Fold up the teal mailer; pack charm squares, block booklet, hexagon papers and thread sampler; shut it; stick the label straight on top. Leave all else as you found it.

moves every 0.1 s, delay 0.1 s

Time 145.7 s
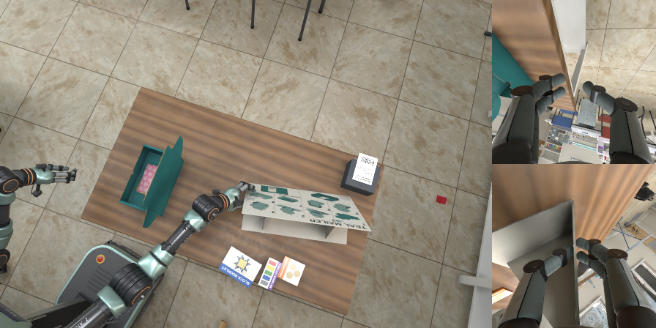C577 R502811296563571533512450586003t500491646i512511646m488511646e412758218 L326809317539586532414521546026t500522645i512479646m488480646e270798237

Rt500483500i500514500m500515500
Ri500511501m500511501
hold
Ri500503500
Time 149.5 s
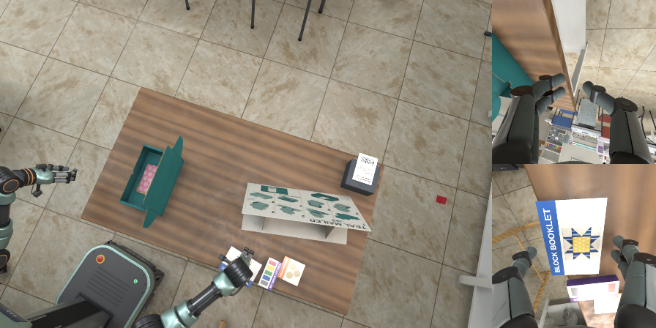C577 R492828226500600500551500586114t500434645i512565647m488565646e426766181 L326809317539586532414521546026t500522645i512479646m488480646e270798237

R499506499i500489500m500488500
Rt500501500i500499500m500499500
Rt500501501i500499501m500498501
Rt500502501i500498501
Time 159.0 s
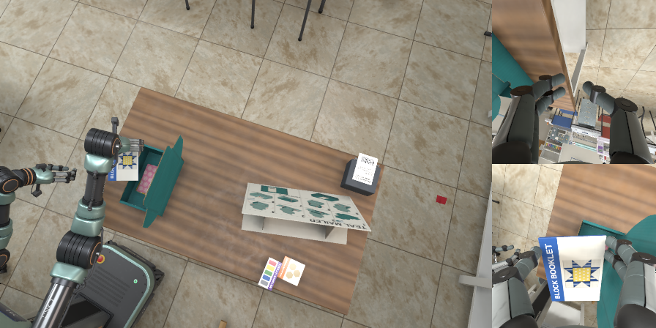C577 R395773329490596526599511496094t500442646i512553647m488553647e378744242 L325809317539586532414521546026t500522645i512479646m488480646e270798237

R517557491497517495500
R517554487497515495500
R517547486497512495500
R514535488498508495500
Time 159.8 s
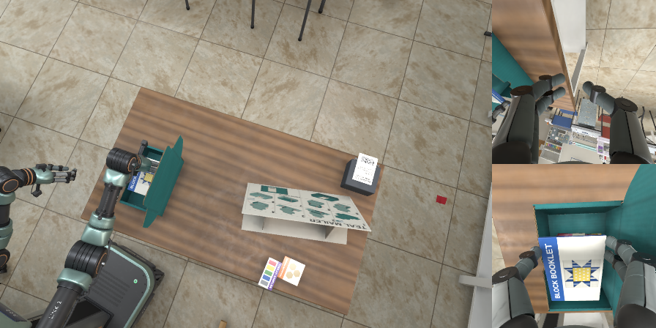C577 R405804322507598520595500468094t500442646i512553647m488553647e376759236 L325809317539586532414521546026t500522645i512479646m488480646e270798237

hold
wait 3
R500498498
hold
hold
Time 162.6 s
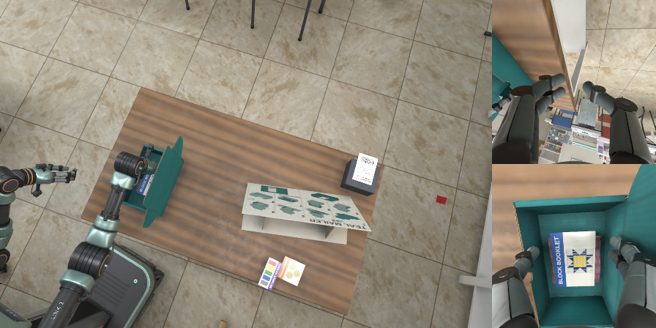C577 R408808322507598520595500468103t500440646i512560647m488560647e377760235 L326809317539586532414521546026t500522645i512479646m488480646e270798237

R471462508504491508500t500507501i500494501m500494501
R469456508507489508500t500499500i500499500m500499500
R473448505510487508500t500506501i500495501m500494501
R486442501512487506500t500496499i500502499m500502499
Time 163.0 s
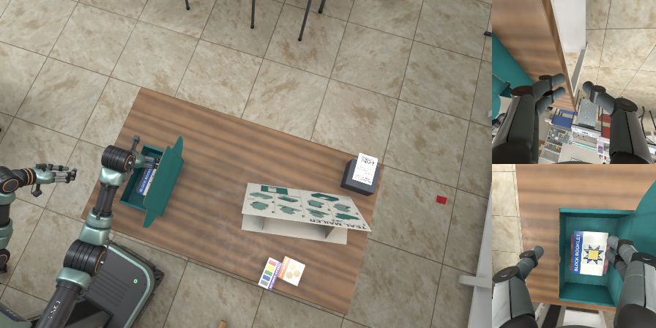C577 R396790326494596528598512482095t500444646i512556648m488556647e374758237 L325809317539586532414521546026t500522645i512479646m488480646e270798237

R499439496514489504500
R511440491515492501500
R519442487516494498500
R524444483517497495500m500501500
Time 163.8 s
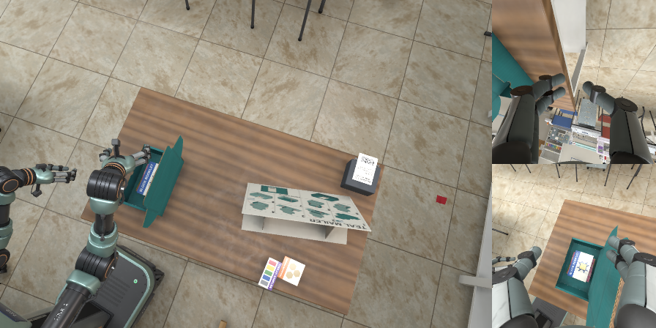C577 R409742316495575566600505503100t500441646i512558647m488558647e388760232 L325809317539586532414522546026t500522645i512479646m488480646e270798237

R533470462513515488500
R532485459509519490500
R530499459504522493500
R522508468501519496500
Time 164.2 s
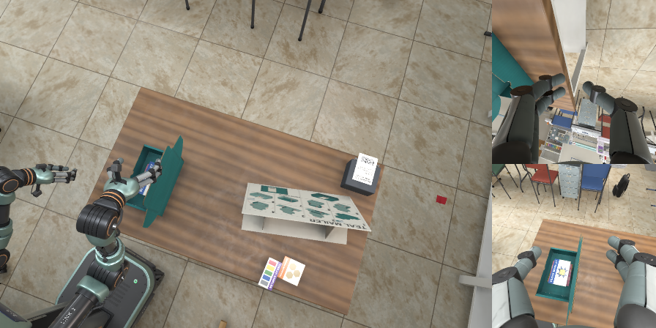C577 R423732300522562575597490479100t500441646i512558647m488559647e392768225 L326809317539586532414521546026t500522645i512479646m488480646e270798237

R513509479499513498500
R506506490499507500500
hold
R499500499
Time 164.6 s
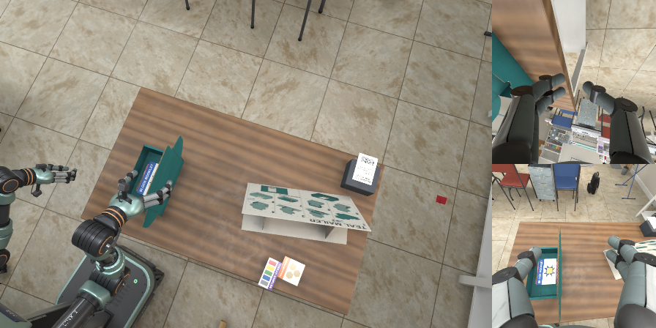C577 R429735292536561571592488464100t500441646i512558647m488559647e391771222 L326809317539586532414521546026t500522645i512479646m488480646e270798237

hold
hold
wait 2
R499500500
hold
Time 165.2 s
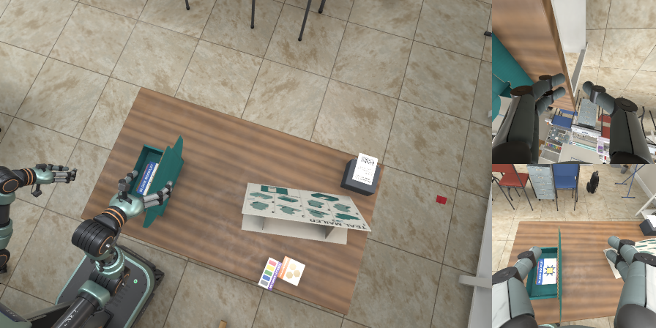C577 R429735292536562570592488464100t500441646i512558647m488559647e390771222 L326809317539586532414521546026t500522645i512479646m488480646e270798237

hold
hold
B499498504
B498490515
B495479531
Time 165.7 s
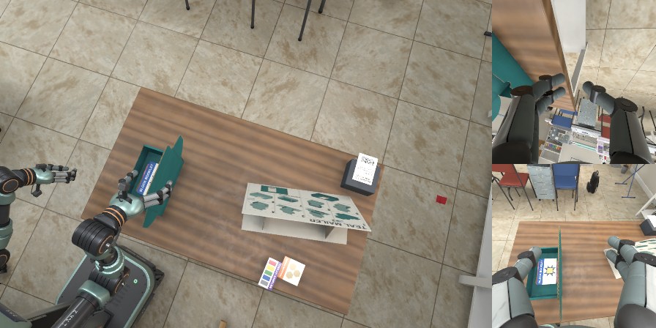C577 R428735293535562571593488464100t500441646i512558647m488559647e390771223 L325809317538586533413522545026t500522645i512479646m488480646e270798236

B493469547
B492461559
B491455568
B491454570
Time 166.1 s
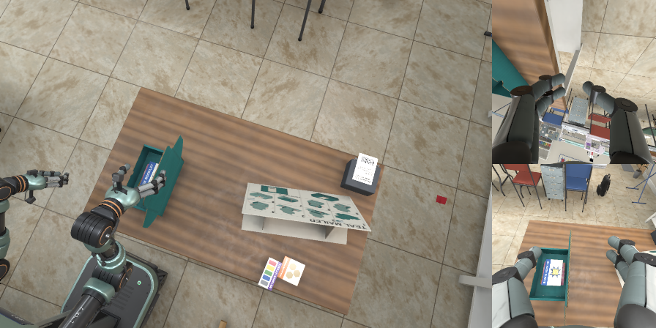C577 R421735301524561575597488478100t500441646i512558647m488559647e395771227 L315809309533586538408522532026t500522645i512479646m488480646e274798219

B491456568
R499499500 B492460562
B493466553
B495474540
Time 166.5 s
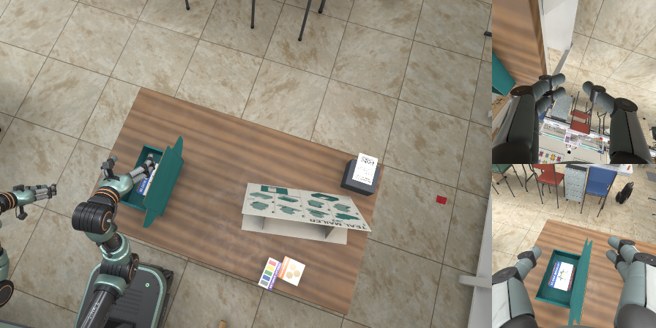C577 R411735310509562578599488498100t500441646i512558647m488559647e399771232 L306809298525586544403521514026t500522645i512479646m488480646e281798203

B497485524
hold
hold
hold
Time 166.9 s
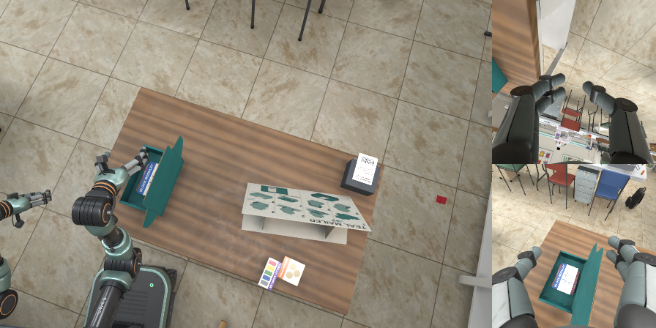C577 R408735313505562579599488504100t500441646i512558647m488559647e399771233 L303809294522586545403521508026t500522645i512479646m488480646e283798199

hold
hold
hold
hold
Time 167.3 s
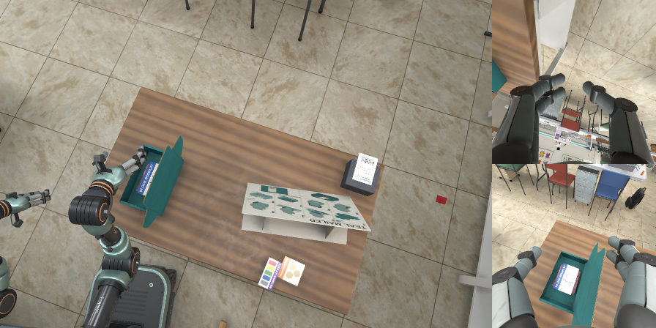C577 R407735313505562579599488503100t500441646i512558647m488559647e399771233 L302809294523586545403521508026t500522645i512479646m488480646e283798199

hold
hold
hold
R514497499498504507500
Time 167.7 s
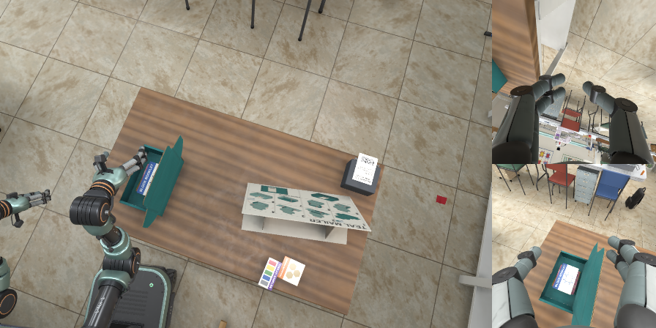C577 R407735313505562579599488503100t500441646i512558647m488559647e399771233 L302809294523586545403521508026t500522645i512479646m488480646e283798199

R530495498496508515500
R545502493494511517500
R553511488492512515500
R556516482490513513500
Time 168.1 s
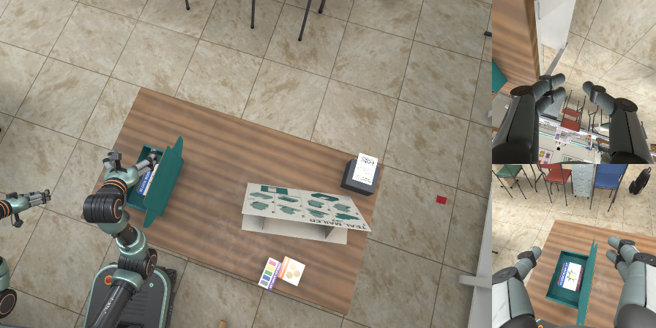C577 R420736311502567574599507491100t500440646i512558647m488558647e424766230 L303809294523586545403521508026t500522645i512479646m488480646e283798199

R555518478489513512500
R554518475488514510500
R552517473488515508500
R552516470488516508500
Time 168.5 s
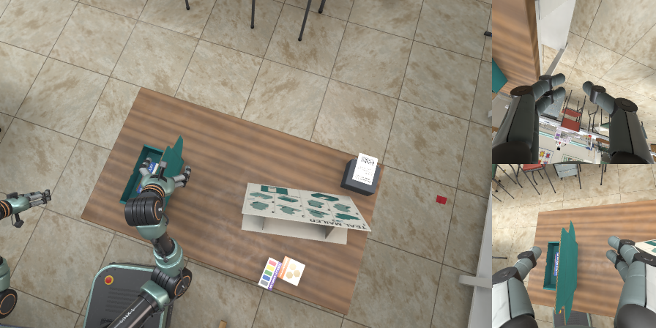C577 R444744302503579561593520470100t500440646i512558647m488558647e448761216 L303809294523586545403521508026t500522645i512479646m488480646e283798199

R552514469488516507500
R551512468489516506500
R551511466489518506500
R550509465489518506500
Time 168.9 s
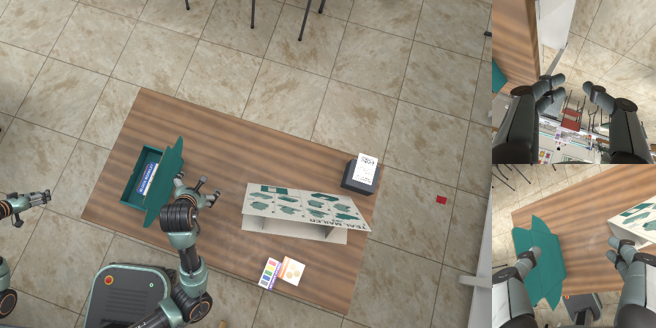C577 R467751288507589546580522445100t500440646i512558647m488558647e462752201 L303809294523586545403521508026t500522645i512479646m488480646e283798199

R550507465490519505500
R550506464490520504500
R550506463491520504500
R549507463491521504500
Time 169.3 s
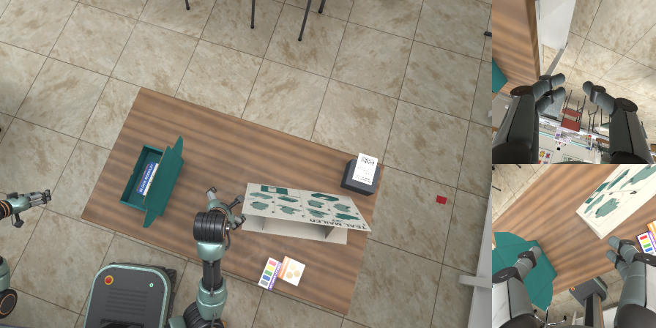C577 R488755273511595530560518422100t500440646i512558647m488558647e470742189 L303809294523586545403521508026t500522645i512479646m488480646e283798199

R548508461491522504500
R547511460491522504500
R545514460491522503500
R543520461492522503500
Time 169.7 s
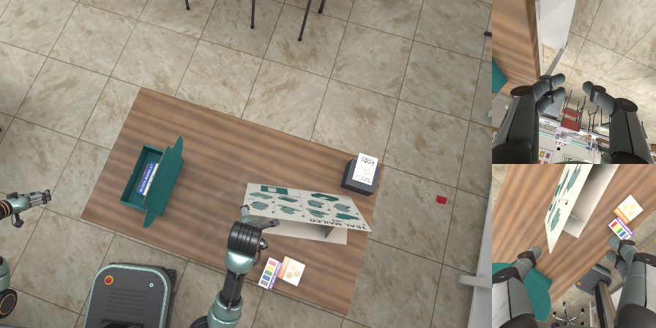C577 R509759256511598514531510405100t500440646i512558647m488558647e473736183 L303809294523586545403521508026t500522645i512479646m488480646e283798199

R540526463493522502500
R540533467494522500500
R538538473496520498500
R534545476497519496500
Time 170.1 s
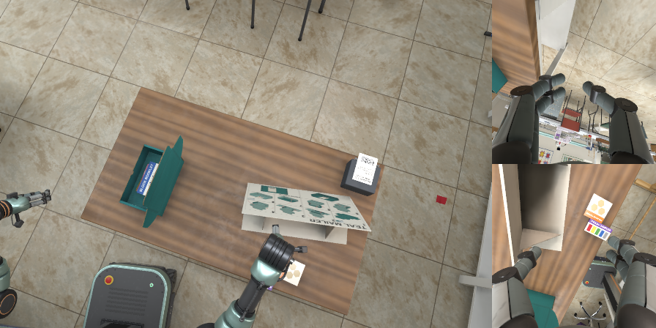C577 R527772241510599501499501400100t500440646i512558647m488558647e473736181 L303809294523586545403521508026t500522645i512479646m488480646e283798199

R528549476497517495500
R521552477497515494500
R516553478497514494500
R511553478497513494500
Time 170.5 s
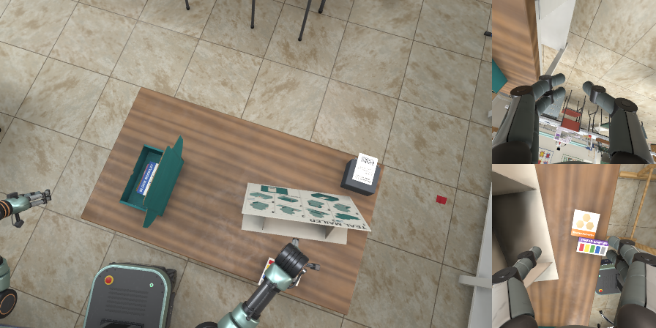C577 R539794231516599493475497403100t500440646i512558647m488558647e472742180 L303809294523586545403521508026t500522645i512479646m488480646e283798199

R507552479497512495500
R503541483498509495500
R499533486499507496500
R498517491
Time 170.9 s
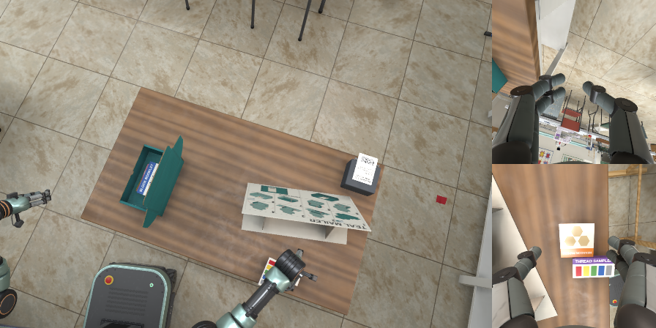C577 R542814223521597487459496409100t500440646i512558647m488558647e470749179 L303809294523586545403521508026t500522645i512479646m488480646e283798199

hold
R499498499
hold
R499501499
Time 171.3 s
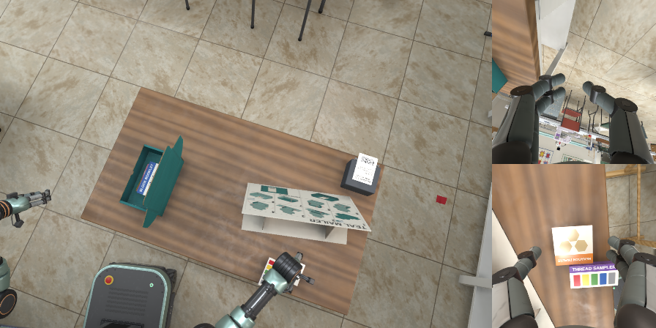C577 R542817222522597486458497409100t500440646i512558647m488558647e469749178 L303809294523586545403521508026t500522645i512479646m488480646e283798199

R500513499
R501526499501499500500
R500529499
R499522499500499499500t500505500i500496500m500496500
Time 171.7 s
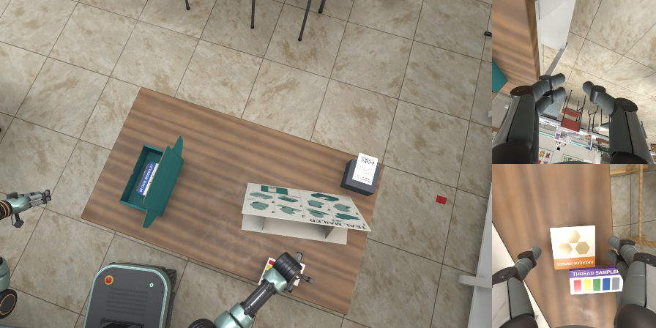C577 R542825222521597487458497409100t500440646i512558647m488558647e467754183 L303809294523586545403521508026t500522645i512479646m488480646e283798199

R499513499t500513500i500488500m500488500
R499506499t500512500m500488500
R498503498t500509500i500488500m500488500
Rt500506500i500488500m500487500
